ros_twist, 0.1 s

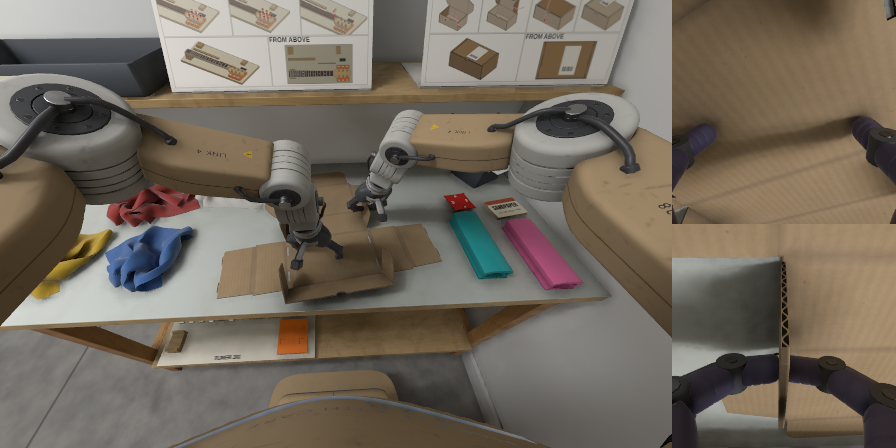R 574 -109 827, 36 11 -93, -13 99 7, 0, tips 0 -9 129, 0 5 130. L 438 27 818, 24 -8 -97, 31 95 -1, 92, tips 0 54 145, 0 -54 145. Base. Head -3 49. Camera 104 -5 1308, 66 -3 -75, -5 -100 0

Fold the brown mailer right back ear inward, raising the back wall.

right_twist: {linear: {x: -0.060, y: -0.006, z: 0.070}, angular: {x: 0.00, y: 0.00, z: 0.00}}
right_gripper: {position: 0.000}
right_thumb: {thumb_x: 0.000, thumb_y: 0.000, thumb_z: 0.000}
right_index: {index_x: 0.000, index_y: 0.000, index_z: 0.000}
left_twist: {linear: {x: 0.004, y: 0.002, z: -0.002}, angular: {x: 0.00, y: 0.00, z: 0.00}}
left_gripper: {position: 0.077}
left_thumb: {thumb_x: 0.000, thumb_y: 0.010, thumb_z: 0.005}
left_index: {index_x: 0.000, index_y: -0.011, index_z: -0.002}
cmd_vel: {linear: {x: 0.000, y: 0.000}, angular: {z: 0.00}}
head: {pan: 0.00, tilt: 0.00}
